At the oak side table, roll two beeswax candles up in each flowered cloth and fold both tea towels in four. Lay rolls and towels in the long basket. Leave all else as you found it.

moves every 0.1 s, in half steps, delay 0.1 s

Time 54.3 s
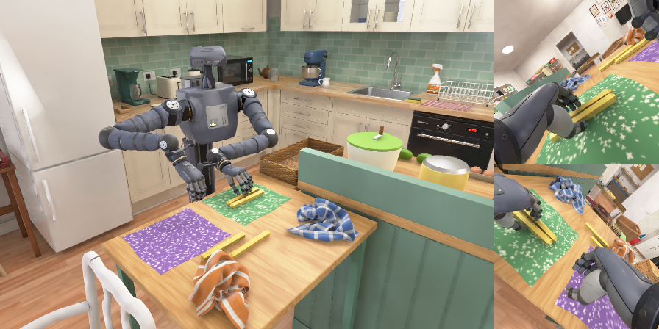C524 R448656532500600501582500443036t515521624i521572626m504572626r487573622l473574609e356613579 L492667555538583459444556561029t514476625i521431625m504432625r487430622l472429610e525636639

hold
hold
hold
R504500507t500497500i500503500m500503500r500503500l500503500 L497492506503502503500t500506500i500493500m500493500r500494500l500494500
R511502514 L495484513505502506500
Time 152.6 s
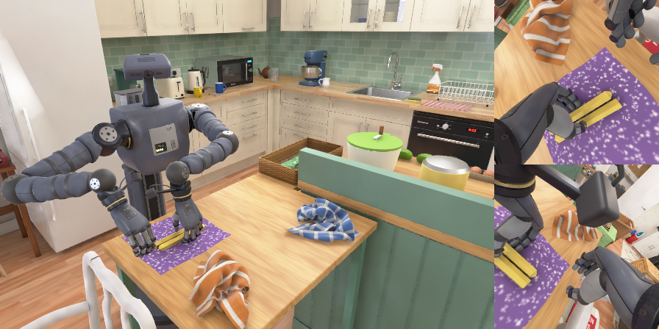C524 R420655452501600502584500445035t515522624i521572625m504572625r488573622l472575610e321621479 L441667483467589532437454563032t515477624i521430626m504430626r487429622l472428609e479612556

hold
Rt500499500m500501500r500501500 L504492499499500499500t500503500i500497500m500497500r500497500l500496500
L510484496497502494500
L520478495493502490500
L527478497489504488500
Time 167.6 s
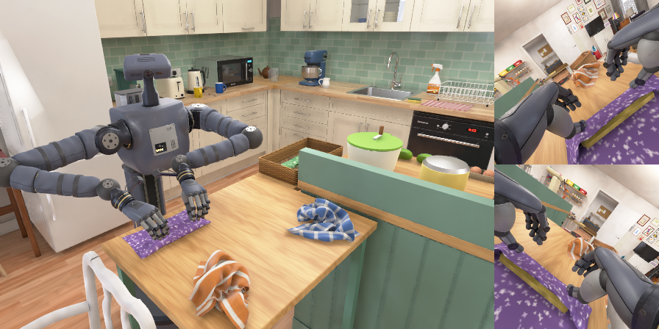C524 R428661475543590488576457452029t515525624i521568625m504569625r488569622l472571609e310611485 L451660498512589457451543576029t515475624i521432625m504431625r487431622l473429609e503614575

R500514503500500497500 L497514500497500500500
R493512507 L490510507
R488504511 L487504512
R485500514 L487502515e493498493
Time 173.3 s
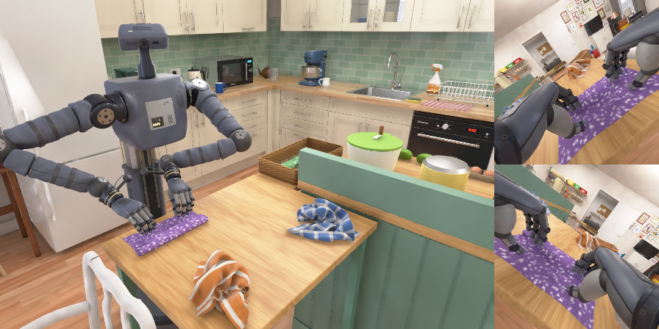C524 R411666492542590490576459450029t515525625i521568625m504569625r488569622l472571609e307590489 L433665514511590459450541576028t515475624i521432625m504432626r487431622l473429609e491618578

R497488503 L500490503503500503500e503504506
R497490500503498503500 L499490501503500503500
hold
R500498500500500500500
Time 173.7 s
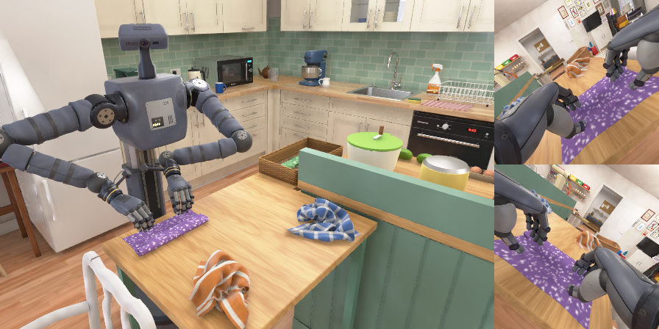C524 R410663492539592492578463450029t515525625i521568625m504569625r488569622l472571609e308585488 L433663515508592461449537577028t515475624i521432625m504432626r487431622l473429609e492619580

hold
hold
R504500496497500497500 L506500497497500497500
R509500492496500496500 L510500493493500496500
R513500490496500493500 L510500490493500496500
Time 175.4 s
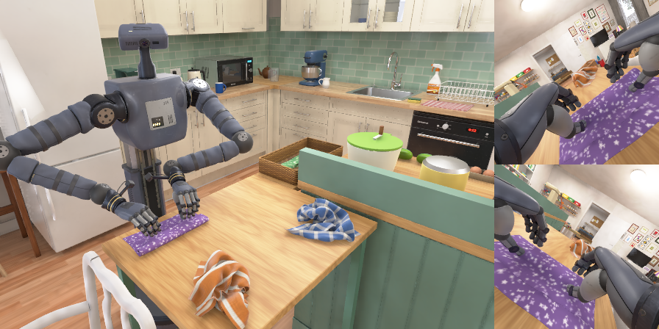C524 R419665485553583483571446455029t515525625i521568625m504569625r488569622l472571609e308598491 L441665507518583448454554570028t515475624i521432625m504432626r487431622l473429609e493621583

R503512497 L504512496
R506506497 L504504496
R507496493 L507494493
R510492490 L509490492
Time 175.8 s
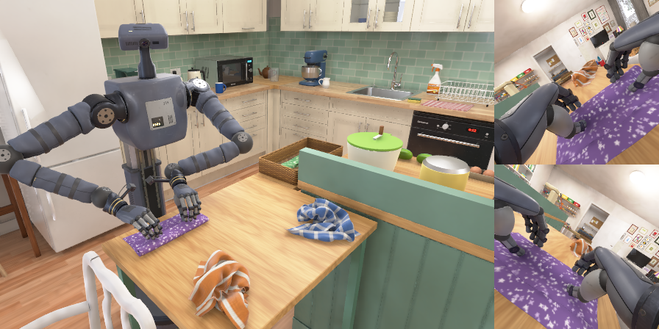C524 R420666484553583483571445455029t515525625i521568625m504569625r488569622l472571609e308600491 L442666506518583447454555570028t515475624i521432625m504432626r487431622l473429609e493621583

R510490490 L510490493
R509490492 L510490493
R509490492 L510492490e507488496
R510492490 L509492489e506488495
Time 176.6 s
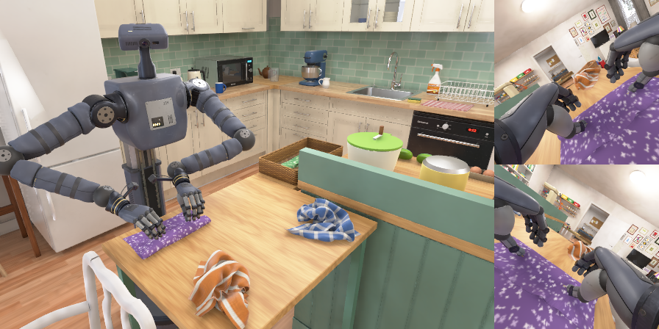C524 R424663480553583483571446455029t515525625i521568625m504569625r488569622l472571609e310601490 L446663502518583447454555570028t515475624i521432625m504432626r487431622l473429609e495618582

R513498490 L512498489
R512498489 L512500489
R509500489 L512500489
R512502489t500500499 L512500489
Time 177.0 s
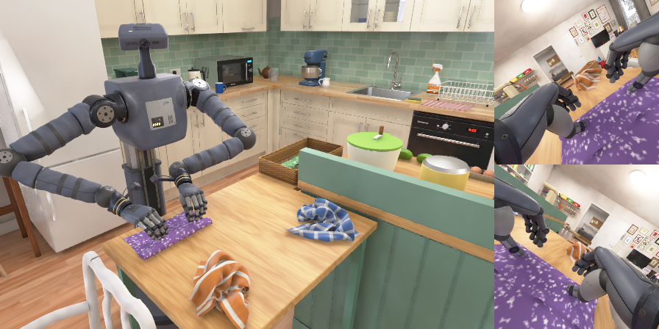C524 R427663477553583483571446455028t515526625i521568625m504569625r488569622l472571609e311603490 L449662500518583447454555570027t515474624i521432625m504432626r487431622l473429609e496617583

R512502489 L512500489
R510498490 L510498490
R507496493t500498500 L507496493
R504492496t500499500 L506490497e504488496
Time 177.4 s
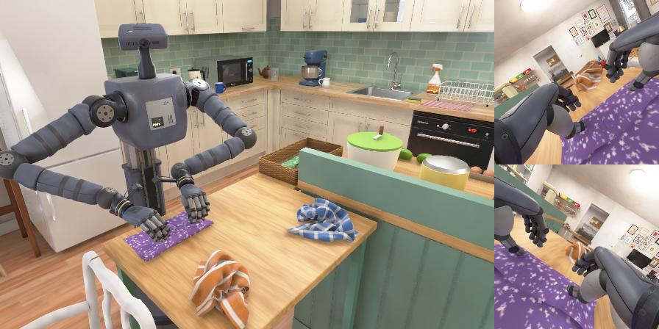C524 R429663475553583483571446455028t515526624i521568625m504569625r488569622l472571609e312604490 L451662497518583447454555570028t515474624i521432625m504432626r487431622l473429609e497616583

R501486499 L503486500
hold
L500498500
hold
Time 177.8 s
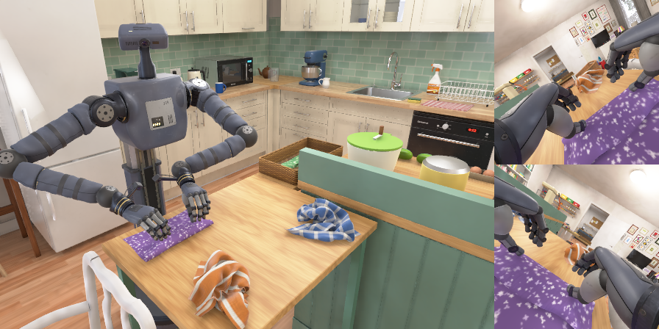C524 R429661474553583483571446455029t515525624i521568625m504569625r488569622l472571609e312603489 L451660497518583447454555570028t515475624i521432625m504432626r487431622l473429609e498615582

hold
R496500507 L494500505
R491498511 L490500510
R491498511 L486500511
R491500511 L486500511
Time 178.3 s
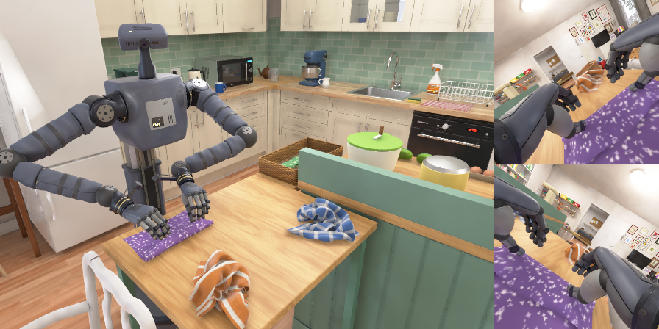C524 R428661475553583483571445455029t515525624i521568625m504569625r488569622l472571609e312603489 L450660498518583447454555570028t515475624i521432625m504432626r487431622l473429609e497615582

R490502510 L488500511
R490502510 L490500510
R491504511 L490504510
R491506511 L490506510
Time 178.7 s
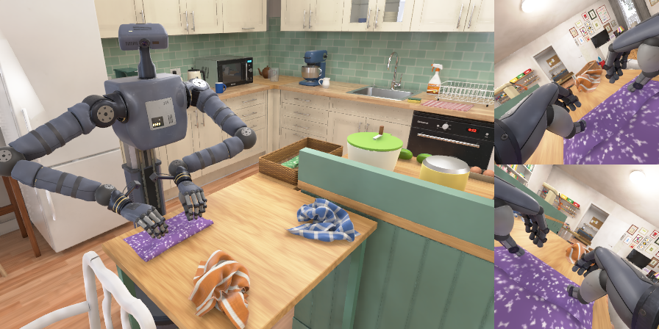C524 R426661478553583483571446455029t515525624i521568625m504569625r488569622l472571609e310601490 L448660500518583447454555570028t515475624i521432625m504432626r487431622l473429609e496617582

R493510507 L491508508e497502497
R496512504 L493512507
R496514504 L496516504
R496514504 L497516503
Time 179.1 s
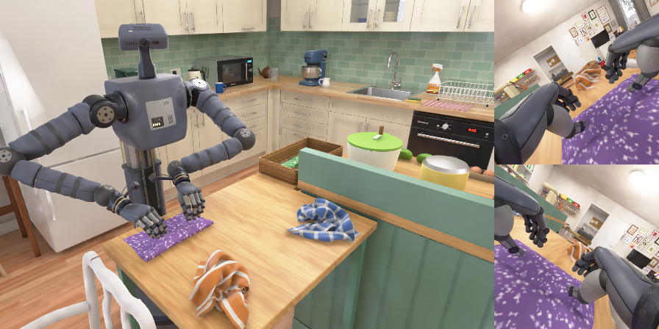C524 R425663479553583483571445455029t515525624i521568625m504569625r488569622l472571609e310602490 L446662502518583447454555570028t515475624i521432625m504432626r487431622l473429609e495618582

R499514501 L499514501
R501514499 L501514499
R504510496 L504508496
R506504495 L507500493
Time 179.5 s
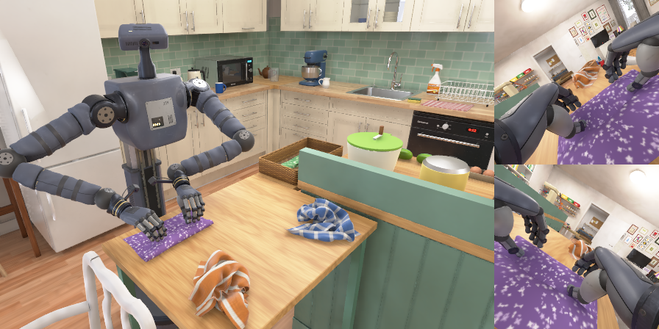C524 R424666480553583483571445455029t515525624i521568625m504569625r488569622l472571609e310604492 L446666502518583447454555570028t515475624i521432625m504432626r487431622l473429609e494620583

R507496493 L512494492
R509492492 L512492492
R509492492 L509490492
R509492492 L509490492e507486496
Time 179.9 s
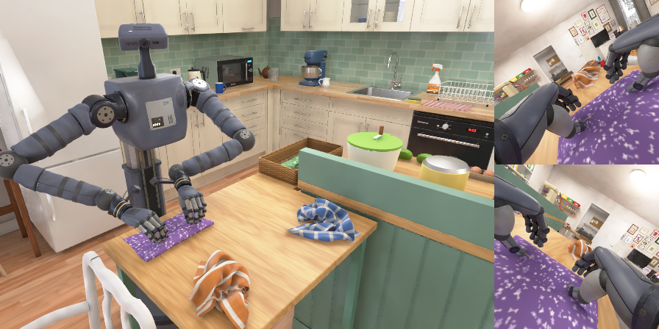C524 R426666478553583483571446455029t515525624i521568625m504569625r488569622l472571609e311605491 L448665500518583447454555570028t515475624i521432625m504432626r487431622l473429609e495619583

R509492492 L510492490
R509492492 L510494490
R510492490 L512494489
R512494492 L512494489
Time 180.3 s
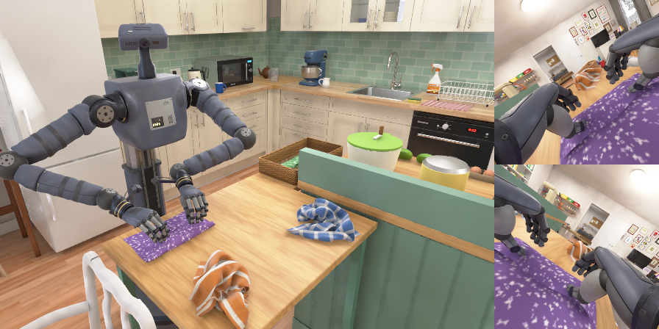C524 R428664476553583483571445455029t515525624i521568625m504569625r488569622l472571609e312605490 L450663498518583447454555570028t515475624i521432625m504432626r487431622l473429609e496616582

R512496492 L513496490
R510496490t500500501 L513498490
R510498490 L512500489
R510498490t500500501 L512500489
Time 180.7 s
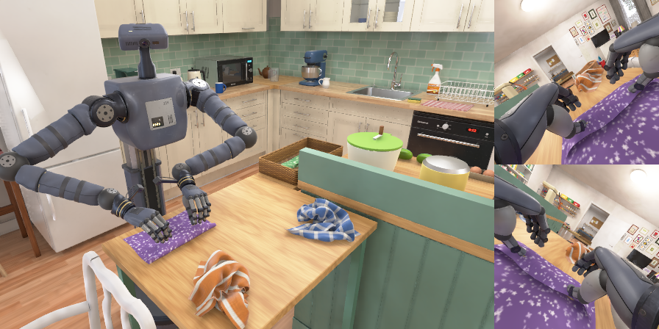C524 R430663474553583483571445455028t515525624i521568625m504569625r488569622l472571609e313606489 L452662496518583447454555570028t515475624i521432625m504432626r487431622l473429609e497615582

R507496493 L509496492
R504492496 L506492495e506488497
R503488497 L503488497
R501486499 L500484500
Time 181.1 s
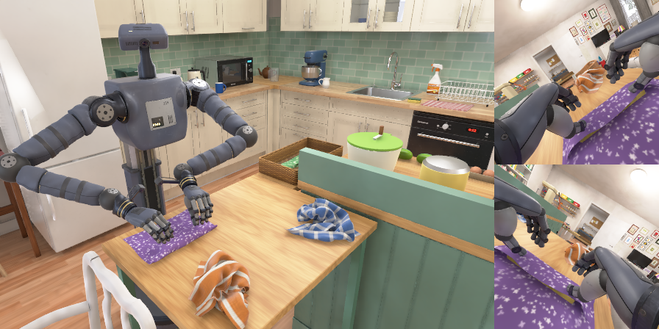C524 R432662472553583483571446455028t515525625i521568625m504569625r488569622l472571609e314606489 L454662494518583447454555570028t515475624i521432625m504432626r487431622l473429609e498614582

R500490500
hold
L500500500
hold
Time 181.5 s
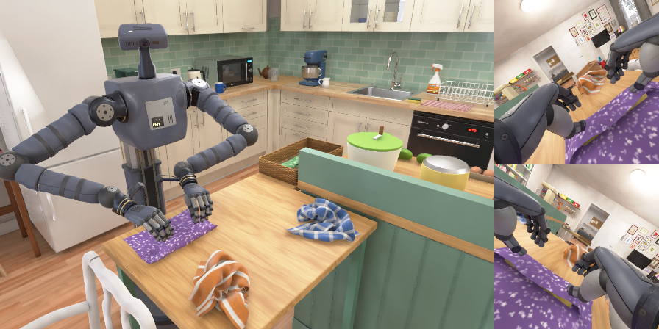C524 R432660472553583483571446455028t515525625i521568625m504569625r488569622l472571609e314605488 L454659494518583447454555570028t515475624i521432625m504432626r487431622l473429609e498613582

R499498501t500496499i500503500m500503500r500503500l500503500 L499500501t500504500i500496500m500496500r500496500l500496500
R494498505501502504500i500504500m500504500r500504500l500504500 L494500508503500503500t500505500i500495500m500495500r500495500l500495500
R484498509504502510500t500496500 L490498515508500506500
R476498515507502516500i500502500r500502500 L484498524514500506500
R468498519508502520500 L479498531518498508500e503492497
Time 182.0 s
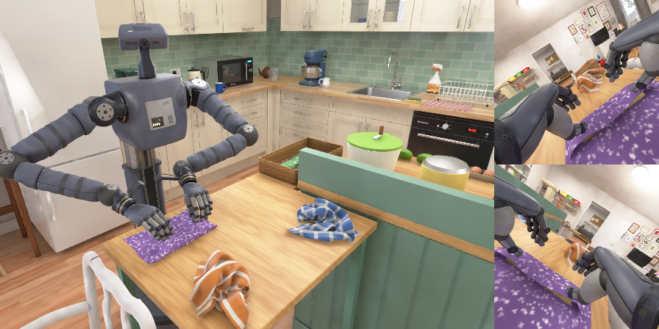C524 R430660473550585483572449453035t515522624i521572625m504572625r488573622l472575609e313602488 L453659496516585450453552572037t515479624i521427625m504427626r487426622l473425609e499613582

R467496520508502520500 L478498532520498509500e502492496
R467498520508502520500 L478498532520498509500e500498497
R467500520509500521500 L478500532521498511500e500500497
R467498520509500521500 L476500533521500511500e500498497
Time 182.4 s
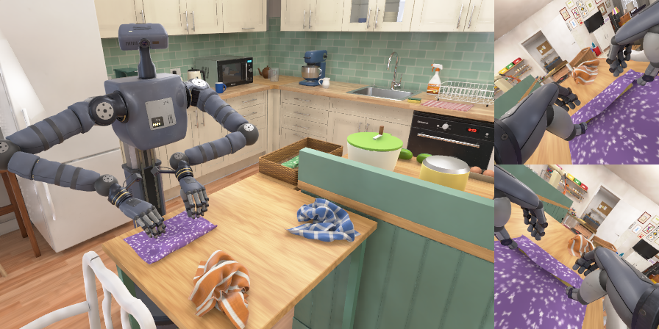C524 R421660479534593489579465449037t515521625i521573625m504573625r488573622l472575609e312591485 L447660504511593465449536578038t515479624i521427625m504427626r487426622l473424609e499612582

R467500520508502520500 L478500532520500509500
R468504522508500520500 L478504532520500509500
R468508522509500519500 L476508530520500509500
R470512520508500517500 L479512531520498509500
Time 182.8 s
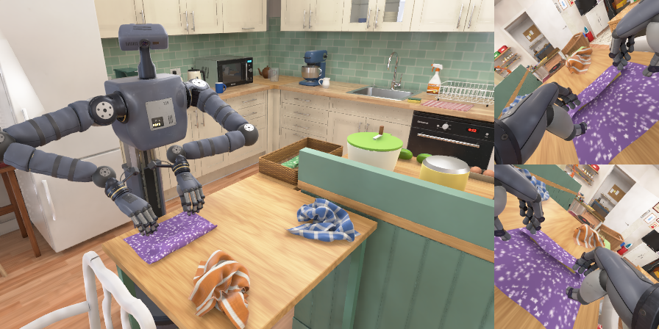C524 R414660484520598496583481447037t515521625i521573625m504573625r488573622l472575609e310586485 L442660512504598479447519582038t515479624i521427625m504427626r487426622l473424609e498613581

R473516520508500517500 L481516526520500509500
R475522518508500517500 L482522525517500509500e494506500
R484528512507500513500 L488528517513500507500
R491530505504500510500 L494530508510500505500
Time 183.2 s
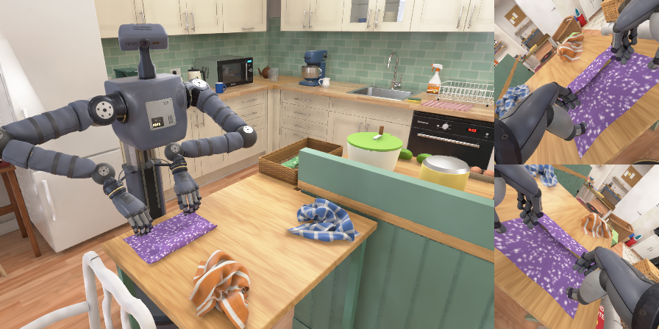C524 R407665488507600502584495446037t515521625i521573625m504573625r488573622l472575609e310586485 L438665518497600493446505584038t515479624i521427625m504427626r487426622l473424609e497615582

R497526503503500506500 L497526503
R500518500 L500518500501500501500
R500510500 L500510500
hold
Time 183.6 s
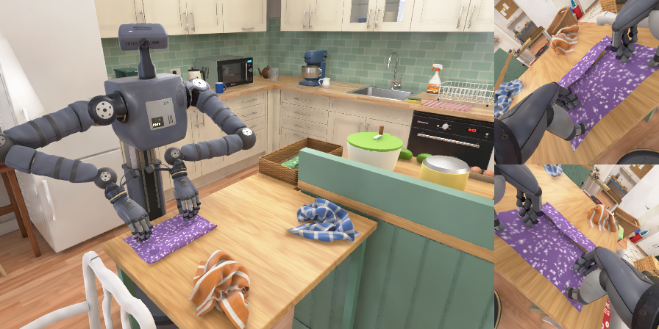C524 R406670489504600504584499446037t515521625i521573625m504573625r488573622l472575609e311589485 L437669519496600496446501584038t515479624i521427625m504427626r487426622l473424609e496617582

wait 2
R500500500 L500500500
R500502500 L500504500
R500506500 L500506500
R501506501 L500506500
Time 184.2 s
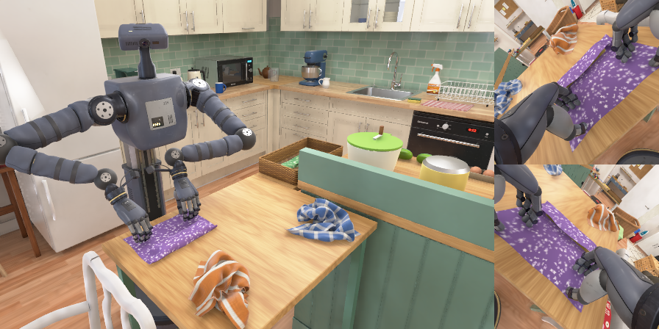C524 R406670488504600504584499446037t515521625i521573625m504573625r488573622l472575609e311590485 L437670519496600496445501584038t515479624i521427625m504427625r487426622l473424609e496618583

R501508501 L500508500
R500508500 Lm500499500
L500508500
Rt502500500 Lt501500500
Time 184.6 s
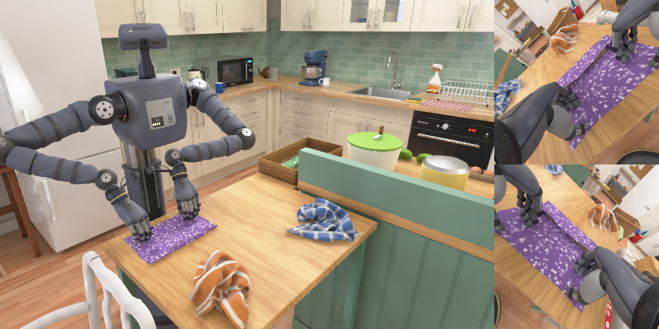C524 R406671489504600504584499446037t514521624i521573625m504573625r488573622l472575609e311590485 L437670519496600496445501584038t515479624i521427625m504427625r487426622l473424609e496618583

R500506500
hold
Rt502500500
hold
Rt503500500 L500506500m500499501
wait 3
R501506499t500504500i500495500m500496500r500495500l500496500 Lt501496500i500505500m500504500r500506500l500506500
L501506499
R503506497i500495500m500496500r500495500l500495500 L503508497t500496500i500505500m500505500r500506500l500505500
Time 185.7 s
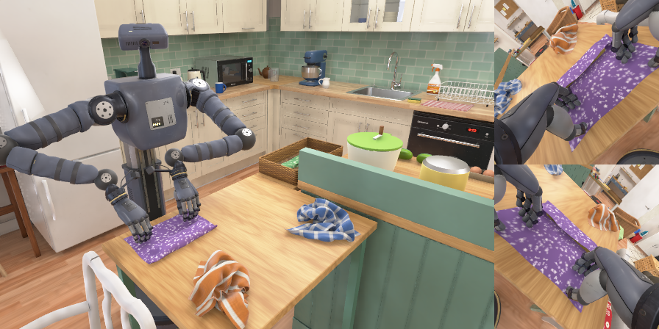C524 R407671489504600504584499446034t515522624i521570626m504571625r488571622l472573609e311590485 L437670519496600496445501584035t515478624i521429625m504428625r487429622l473427609e496618583

R504506496t500504500i500494500m500496500r500495500l500495500 L504508496t500496500i500505500m500504500r500506500l500505500
R506506495m500496500r500495500l500495500 L504506496i500505500m500504500r500506500l500505500
R506506495t500504500i500494500m500496500r500494500l500494500 L504508496t500496500i500505500m500504500r500506500l500505500
Rt500504500i500494500m500496500r500494500l500494500 L506508495t500496500i500505500m500504500r500506500l500505500
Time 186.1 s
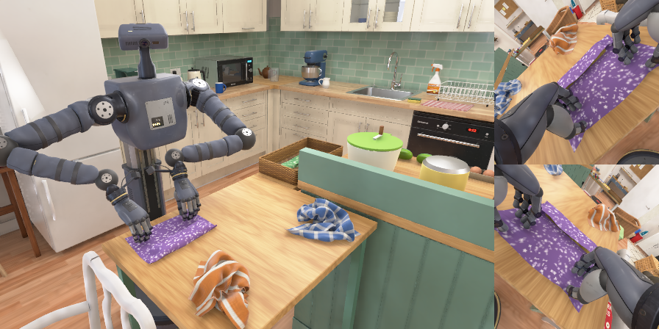C524 R408671488504600504584499446025t515524624i521563626m504566625r488564622l472566609e312591485 L438670518496600496446501584026t515476624i521436625m504434625r487438622l473435609e496618583

R503506494t500505500i500494500m500496500r500494500l501494500 Lt500495500i500505500m500504500r500506500l500505500
R504506493t500505500i500494500m500496500r500494500l501494500 L504508496t500495500i500505500m500504500r500506500l500505500
R506508495t500505500i500494500m500495500r500494500l500494500 L506508495t500494500i500506500m500504500r500506500l500505500
R506508495t500506500i500494500m500495500r500494500l500494500 L506508495t500494500i500506500m500504500r500506499l500505500
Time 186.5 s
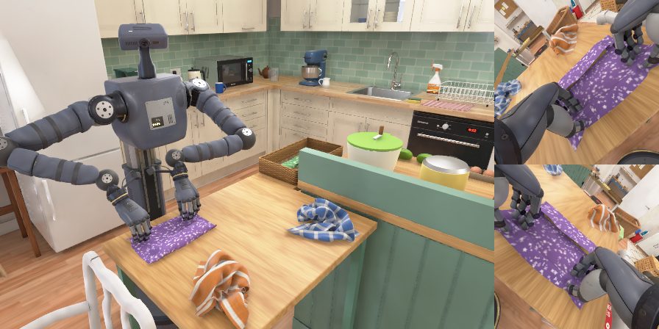C524 R408671488504600504584499446015t515528624i521556626m504561625r488556622l472558610e312592485 L438670517495600496446501584017t515472625i521443626m504438625r487445622l472441609e496617583

R504508493t500506500i500493499m500495500r500494500l500494500 L507508496t500494500i500506500m500504501r500506499l500505500
Rt500506500i500493499m500495500r500494500l500494500 L507508496t500493499i500506499m500504500r500506500l500505500
R503508494t499506500m500495500r500495499l500495500 L506508495t500493500i500506499m500505500l500505500
R503508494t499507500m500495500 Lt500494500i500506499m500505500l500505500
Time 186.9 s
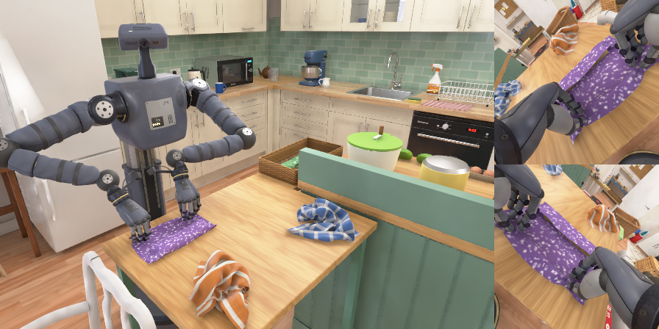C524 R409670487504600504584499446005t516532625i521549625m504555625r487549622l472551610e313593485 L439670516496600496446501584006t514467625i521449626m504444625r487452622l472447609e496617583

R502508496t499502499m500495500 L504508499t501493500m500504500l500504500
Rm500495500r500499500 Lt501491499m500505500
R500508497m500494500 Lt501496499m500505500
R500506497t500511498i500497499m500499499 Lm500505500
